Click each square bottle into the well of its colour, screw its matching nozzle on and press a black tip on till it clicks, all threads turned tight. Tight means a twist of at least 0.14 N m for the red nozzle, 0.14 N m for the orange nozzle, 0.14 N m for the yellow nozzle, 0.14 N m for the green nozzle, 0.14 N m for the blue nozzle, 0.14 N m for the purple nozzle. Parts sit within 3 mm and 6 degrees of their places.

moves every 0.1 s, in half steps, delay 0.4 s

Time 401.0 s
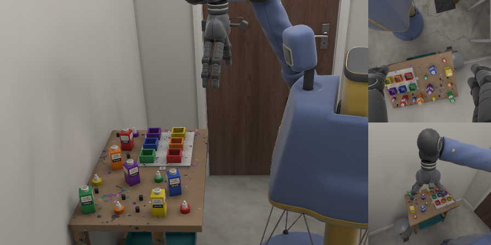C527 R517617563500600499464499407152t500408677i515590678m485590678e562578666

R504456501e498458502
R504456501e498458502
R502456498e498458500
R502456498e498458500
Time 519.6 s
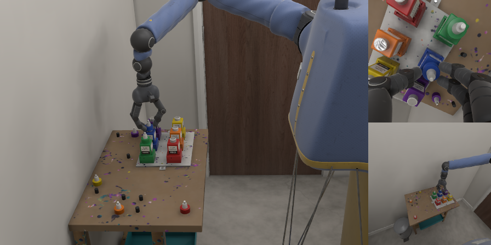C527 R448706649500600499409500459030t500473676i515527677m485525677e510585729

R501498497500400500500
R499496498500400500500e496482489
R499496498500402500500
R499496496500402500500e496480489
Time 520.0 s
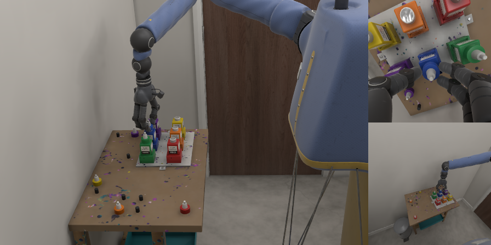C527 R447706649500600500466500406030t500473676i515527677m485525677e510580727

R501498497500400500500
R501496496501400502500e498480488
R501498497501400502500
R501496496500402500500e498478486
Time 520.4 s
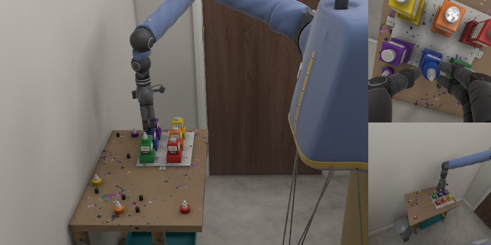C527 R447706648501600500528500404030t500473676i515526677m485525677e510577725

R501496496500402500500m500501500
R501496496500400500500
R503498497500400500500e498482488
R503496497500402500500
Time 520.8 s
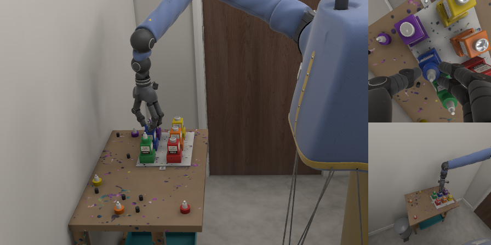C527 R446706648500600500589500455030t500473676i515526677m485526677e509571722

R504496494501402502500e497480484
R504498494500400500500t500499500
R503496497500400500500e499478485
R504496499500402500500
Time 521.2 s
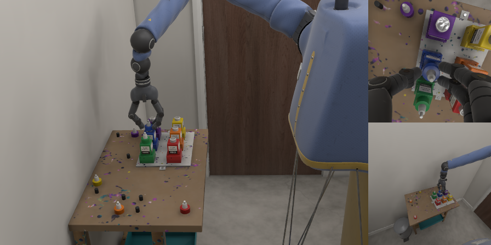C527 R446706648500600500597500526030t500473676i515526677m485526677e509566719

R503496497498402501500i500501500e501474485
R504496499500402500500t500499500
R503496497500406500500m500501501e501518515
R505498496500416500500t500498501i500501501e502564546
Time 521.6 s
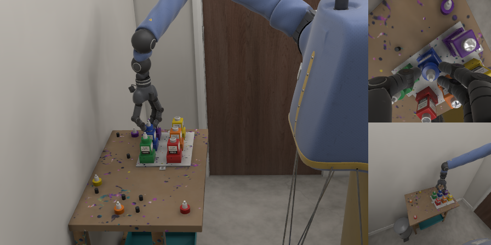C527 R447706647500600500562500578031t500473676i515526677m485526677e509562716

R504500501500448500500m500501501e503558541
R503498501500480500500
R501496496m500501500
hold
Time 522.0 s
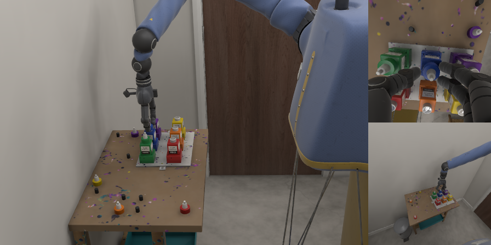C527 R447705647500600500491500600033t500472676i515527677m485527678e509563717

hold
hold
Rt500505500i500495500m500495500
hold
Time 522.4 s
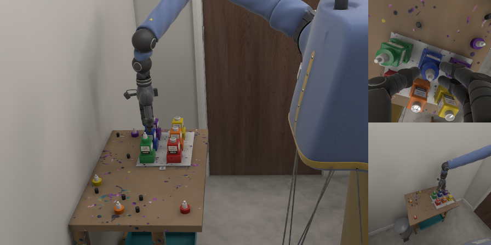C527 R447706647500600500482500598035t500470677i515528678m485528678e509565719

Rt500505500i500495500m500495500
Rt500500499i500495500m500495500
Rt500503499i500498499m500499499
Rt500508498i500494498m500495499
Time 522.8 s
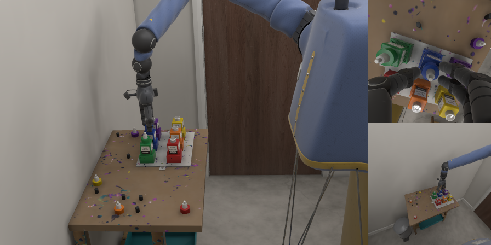C527 R447706647500600500482500598031t500472677i515526678m485527678e509566719

Rt500513496i500491496m500492497
Rt500514495i500489496m500490497
R501498497500512500500t500514495e501524516
R501500497500536500500i500489497e499554528
R502504499500564500500
R500506500501584502500
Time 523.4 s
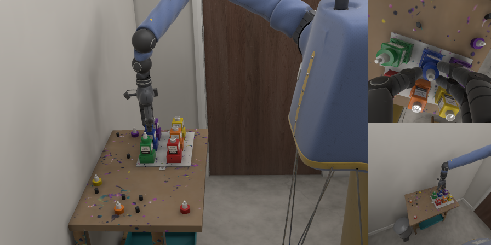C527 R447706647500600500482500598025t500475676i515523678m485523678e509566719

R500506500501596502500e496530508
R500506500500602500500
R500506500500602500500
R500506500500602500500e499526509
